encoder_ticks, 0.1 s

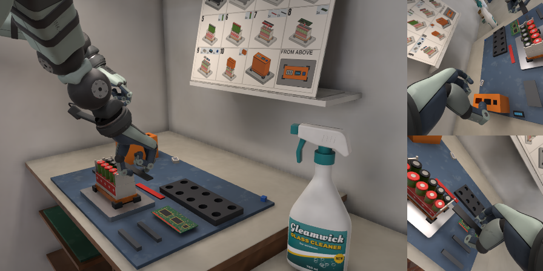R joints 145 13 48 123 46 -2 10, 449 -71 109, -10 0 -99, 99 5 -10, 3, tips 15 27 90, 15 48 92, 5 38 53, -8 36 47. L joints 152 39 19 94 17 -38 -69, 543 262 186, 1 0 -100, -70 71 0, 31, tips 12 -9 91, 13 -70 92, 5 -37 62, -8 -34 55. Torso joints 711. Base. Camera 192 -672 378, 55 79 -28, 81 -58 -2
3699,2198,2597,3446,2576,2026,2157,3,15,27,90,15,48,92,5,38,53,-8,36,47,3775,2494,2269,3113,2245,1620,1267,31,12,-9,91,13,-70,92,5,-37,62,-8,-34,55,711,0,0,2048

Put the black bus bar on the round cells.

3678,2115,2651,3345,2598,1935,2177,0,15,31,89,16,43,90,5,38,53,-8,36,47,3775,2494,2269,3113,2245,1620,1267,31,12,-9,91,12,-70,92,5,-37,62,-8,-34,55,711,0,0,2048
